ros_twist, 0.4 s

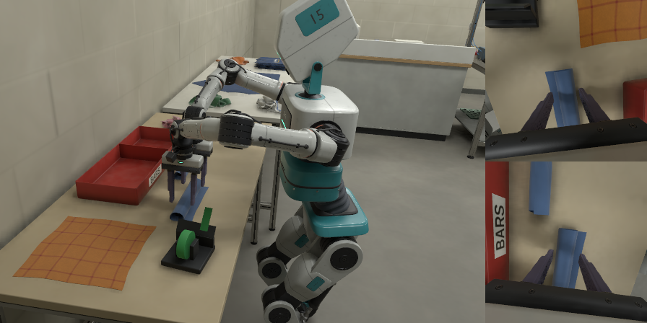R 463 -38 51, 2 0 -100, -98 21 -2, 62. L 492 99 52, 2 0 -100, 98 -21 2, 62. Base. Camera 385 1333 770, -7 -91 -42, -100 5 5

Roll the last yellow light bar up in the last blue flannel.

right_twist: {linear: {x: 0.008, y: -0.002, z: -0.048}, angular: {x: 0.01, y: 0.04, z: 0.00}}
right_gripper: {position: 0.062}
left_twist: {linear: {x: 0.010, y: -0.004, z: -0.048}, angular: {x: 0.01, y: 0.04, z: 0.00}}
left_gripper: {position: 0.062}
cmd_vel: {linear: {x: 0.000, y: 0.000}, angular: {z: 0.000}}
